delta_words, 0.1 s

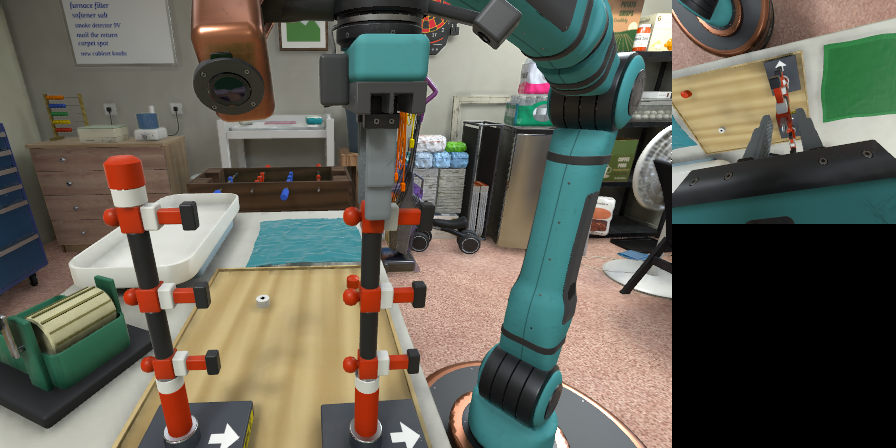R 32 87 299, 0 100 0, 7 0 -100, 33. Camera 417, 0 35 94, 100 1 0

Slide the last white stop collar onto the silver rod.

R left 3 up 43 away 5 tipright 1
